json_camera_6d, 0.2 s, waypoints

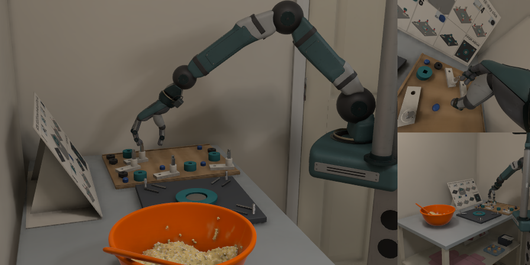R -158 28 1684, 0 96 28, -100 -3 9, 51, tips 15 14 125, 24 80 125, 6 79 125. Base. Camera 606, 0 -96 -28
{"arm": {"position": [-0.158, 0.028, 1.684], "rotation": [-0.098, 0.280, -0.955, -0.995, -0.026, 0.094], "gripper": 0.051, "thumb": [0.015, 0.014, 0.125], "index": [0.024, 0.080, 0.125], "middle": [0.006, 0.079, 0.125]}, "base": [0.000, 0.000, 0.000]}

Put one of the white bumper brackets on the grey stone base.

{"arm": {"position": [-0.181, 0.017, 1.729], "rotation": [-0.163, 0.281, -0.946, -0.987, -0.050, 0.156], "gripper": 0.039, "thumb": [0.015, 0.020, 0.125], "index": [0.024, 0.073, 0.125], "middle": [0.006, 0.075, 0.125]}, "base": [0.000, 0.000, 0.000]}
